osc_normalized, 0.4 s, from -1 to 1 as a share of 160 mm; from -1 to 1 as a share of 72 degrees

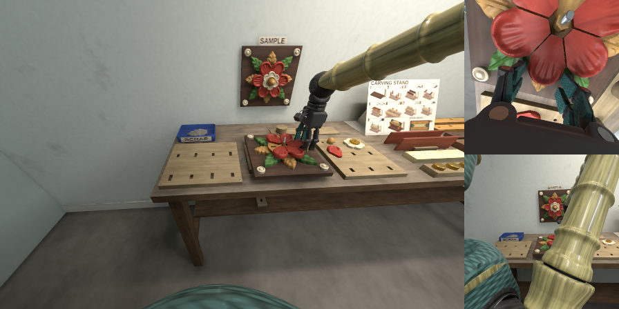R 770 -105 45, 0 0 -100, 94 35 0, 67. Camera 133 25 405, 76 24 -60, 30 -96 0

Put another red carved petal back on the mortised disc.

[0.040, -0.052, 0.224, -0.002, -0.001, 0.053, -0.19]
